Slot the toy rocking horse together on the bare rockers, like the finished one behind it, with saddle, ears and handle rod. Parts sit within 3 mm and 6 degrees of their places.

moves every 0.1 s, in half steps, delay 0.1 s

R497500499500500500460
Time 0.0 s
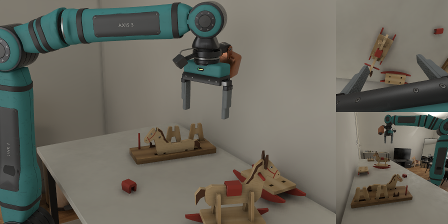C518 R526582499500600500424500565110

R495504509500500500460
R491508521500500500460
R484518550501502497460
R477526581503502497462
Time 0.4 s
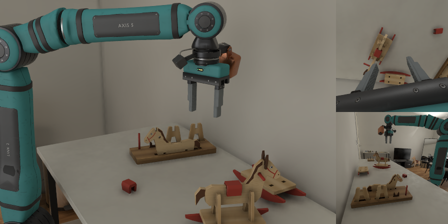C518 R525583501500600500424500565056

R469532613504506494500
R462536633507510491500
R459538641509514485500
R455540642512516482500
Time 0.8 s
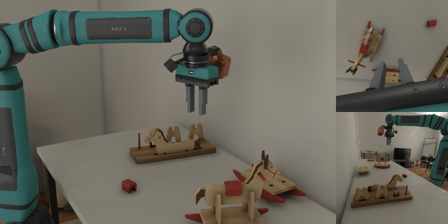C518 R521588519503600502427501568028

R454540643514518481500
R453542641514518481500
R452544639515518483500
R452546639515518483500
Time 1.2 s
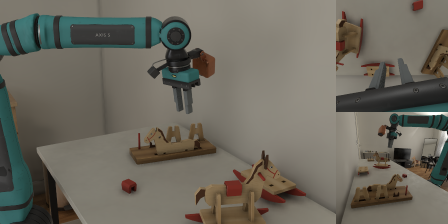C518 R514595543514599507434504575028

R453548637514518481500
R453550637514518481500
R455550636514518481500
R456550638516518480500
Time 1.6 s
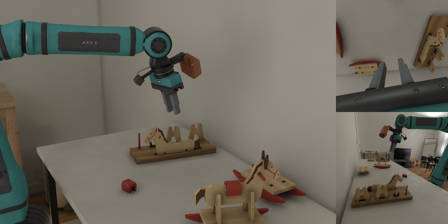C518 R507602563524597511442505581028

R458550639516518480500
R461550640516518480500
R465550640515518483500
R470552641515518483500
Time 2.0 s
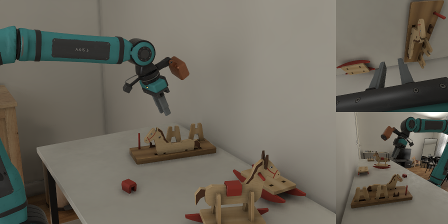C518 R500611589537592516453504588028

R474554641515516483500
R478554644513516484500
R484558639512514486500
R493562633509510490500
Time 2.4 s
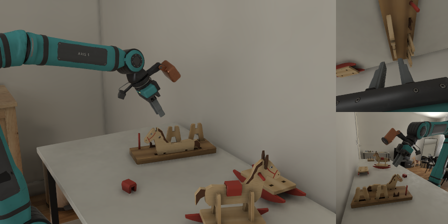C518 R495620613547587517462502593028

R506564608508506492500
R519566581505504496500
R523556549
R522544526
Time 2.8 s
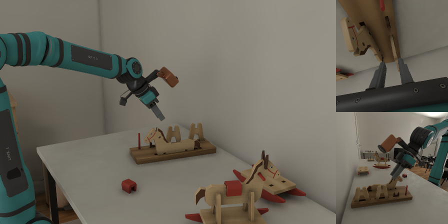C518 R497630630551584518466500594028

R515528509
hold
hold
hold
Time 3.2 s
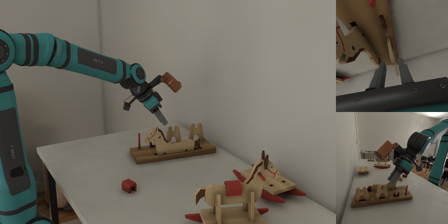C518 R499635633551584518466500594028

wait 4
R498502496
hold
hold
R499500498
hold
hold
R504508500
R512518502
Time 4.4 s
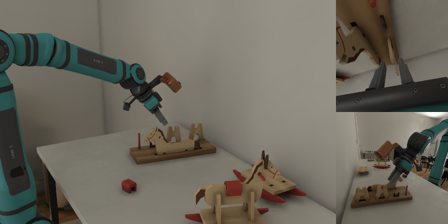C518 R499635633551584519466500594028

R525538507501498497500
R535558511
R540568513
R540568513500500500500
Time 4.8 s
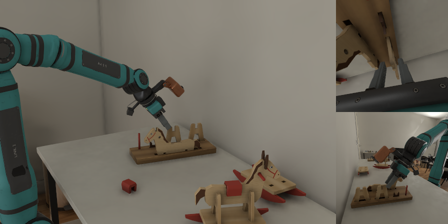C518 R503641634552583519466500594028

R532552510
R522538506
R512522502
hold
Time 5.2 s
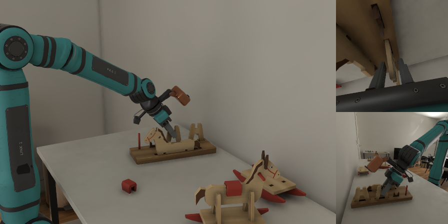C518 R508649636552583519466500594028

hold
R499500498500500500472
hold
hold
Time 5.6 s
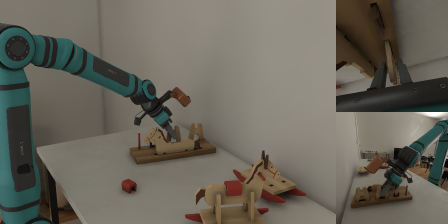C518 R509650636552583519466500594014

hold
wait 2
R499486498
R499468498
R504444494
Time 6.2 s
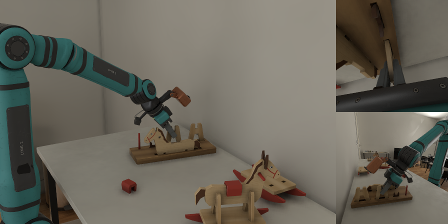C518 R509650636552583519466500594008

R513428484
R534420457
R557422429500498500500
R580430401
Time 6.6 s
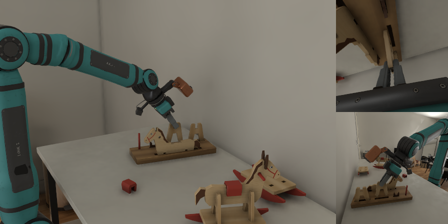C518 R512638632552583519466500594009

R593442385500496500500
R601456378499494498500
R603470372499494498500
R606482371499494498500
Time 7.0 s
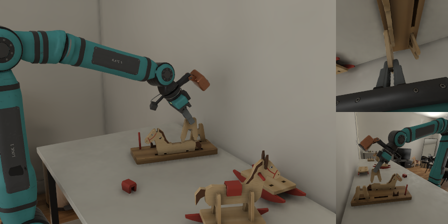C518 R525629617551584521463499593009

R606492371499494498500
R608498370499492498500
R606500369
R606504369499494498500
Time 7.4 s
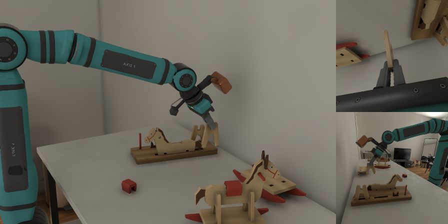C518 R545626593550583524459499591008

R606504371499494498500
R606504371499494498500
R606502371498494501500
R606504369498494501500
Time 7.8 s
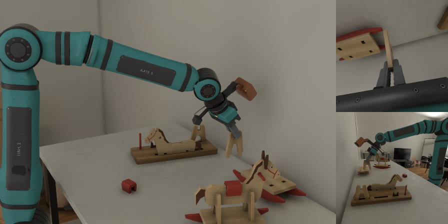C518 R563626571550583525455499589008

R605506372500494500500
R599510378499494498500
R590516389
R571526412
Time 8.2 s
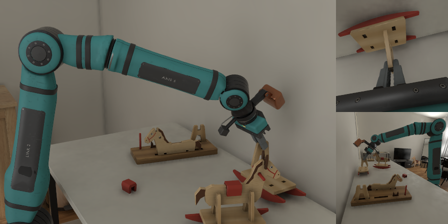C518 R579627552548583527452499588008

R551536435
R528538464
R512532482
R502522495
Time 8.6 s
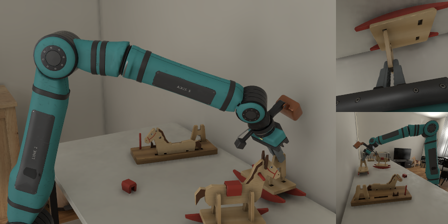C518 R589633539548583527451500587008

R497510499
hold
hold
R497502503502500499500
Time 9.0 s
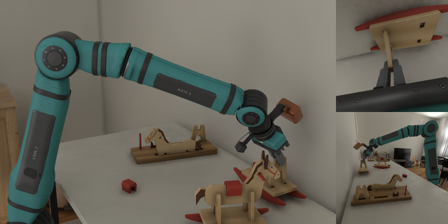C518 R590635539549583527452500587008

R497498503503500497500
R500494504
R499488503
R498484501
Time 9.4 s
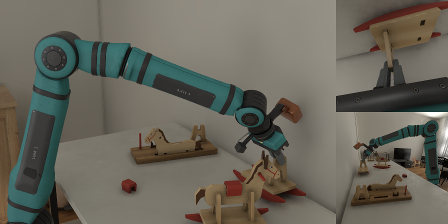C518 R590634540550582528452500587008

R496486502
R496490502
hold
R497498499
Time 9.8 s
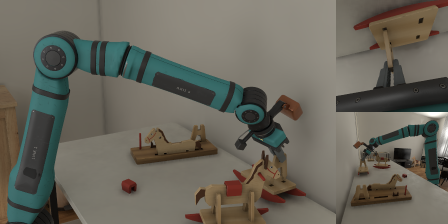C518 R590632540550582528452500587008

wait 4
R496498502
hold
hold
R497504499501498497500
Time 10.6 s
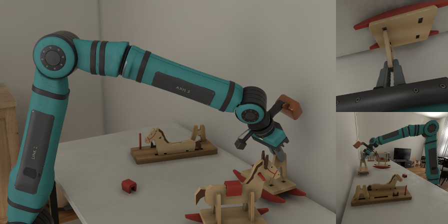C518 R590632540550582528452500587008

R497508497
R497512497
R497512499
R497514499
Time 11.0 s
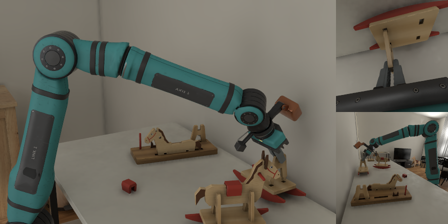C518 R590633540551581529451500587008

R498516501
R497518499
R498516501
R497510499
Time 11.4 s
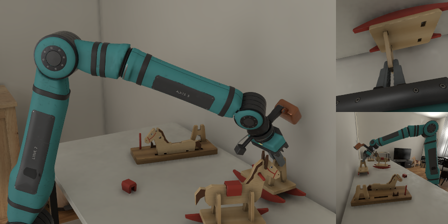C518 R590636540551581529451500587008

hold
hold
hold
R498500501500502500515
hold
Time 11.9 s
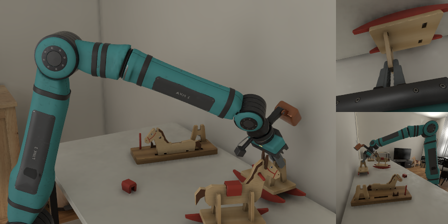C518 R590637539551581529451500587008

hold
hold
R496498500
R492488497
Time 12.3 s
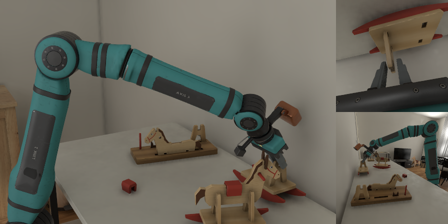C518 R590637540551581528452500587023

R487474495
R478452490
R471438488
R459436500
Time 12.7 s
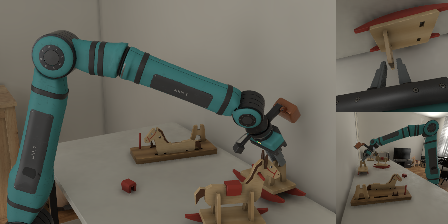C518 R589634539551581528452500587023

R448442520502500499505
R427456552
R409466577504504500500
R398478599504506500500
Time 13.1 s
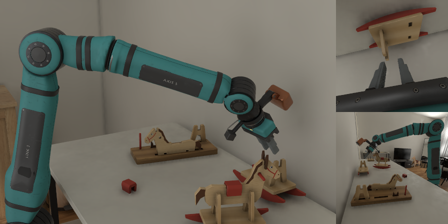C518 R581623541551581529452499588028

R394486609504508500500
R396494615506508500500
R397498617507508501500
R400500618509508501500
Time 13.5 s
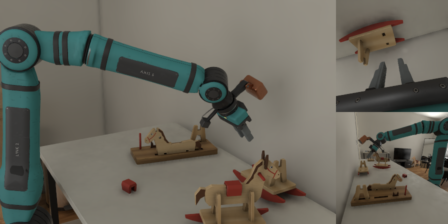C518 R564620559552580529455497589028

R401502622509508501500
R405504624509508501500
R407506626507508501500
R412508628507508501500
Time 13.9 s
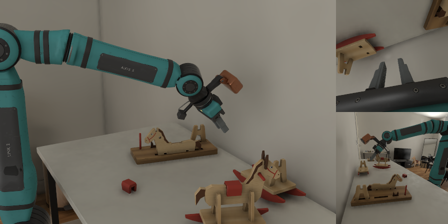C518 R548621579554579529460493591028

R415510629507508501500
R420514631509508501500
R424518634509508501500
R430522633509508501500
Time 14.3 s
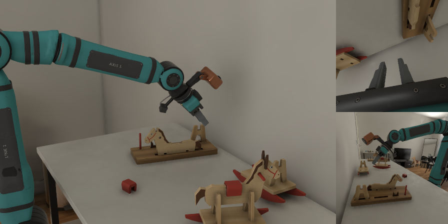C518 R533622600555578529465490593028

R436528633506506500500
R450534625504504500500
R466540612504502500500
R490546584
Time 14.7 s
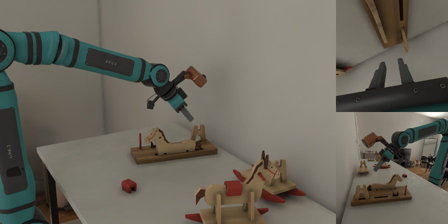C518 R523626623556577530469486594028

R507548558
R516540532
R518530516
R511518506
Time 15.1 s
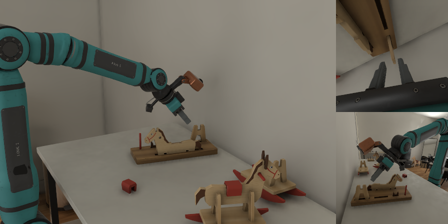C518 R522634635556577530469485594028

hold
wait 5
R501500497
hold
hold
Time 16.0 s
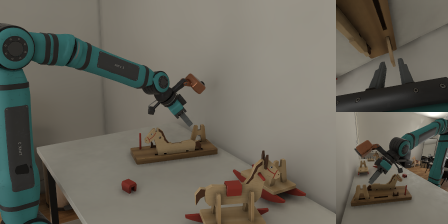C518 R524636636556577531469485594028

hold
R508510503
R518522508497500499500
R534544514
R543560521
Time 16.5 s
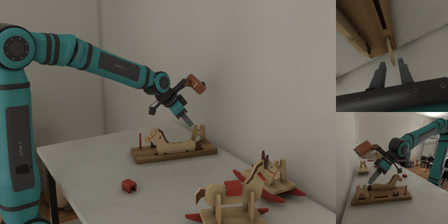C518 R525637636556577531469485594028

R546566522
R542560522
R530544515
R519530509
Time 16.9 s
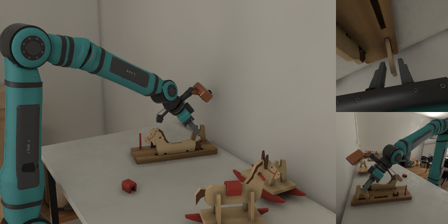C518 R532647640556577530469486594028

R510514504
hold
hold
R497500499499500498472
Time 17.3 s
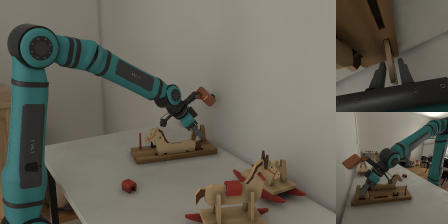C518 R535650641556577530469486594028

hold
hold
hold
hold
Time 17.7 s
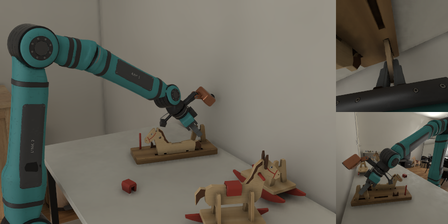C518 R535650641557577529469487594009

hold
R499486498
R499470498
R501444493
R506428482
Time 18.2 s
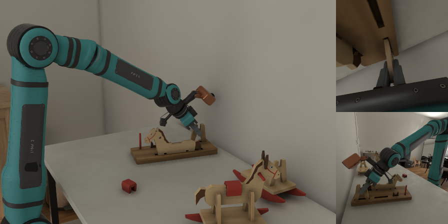C518 R535649641557577529469487594008

R516420454500498500500
R529422423497496499500
R545432390497492499500
R556448370495490498500
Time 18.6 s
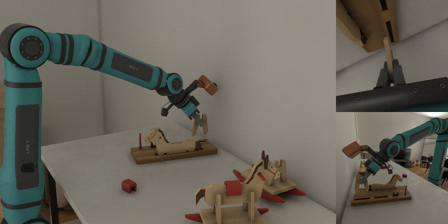C518 R537636635557577530468487594008

R565462360494490496500
R572474357492490497500
R578484359492490497500
R582492359492490497500
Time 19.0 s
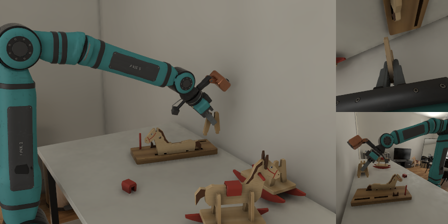C518 R547629614556577531462490592008

R583500361491490495500
R583504361491490495500
R583506361491490495500
R578508361492490497500
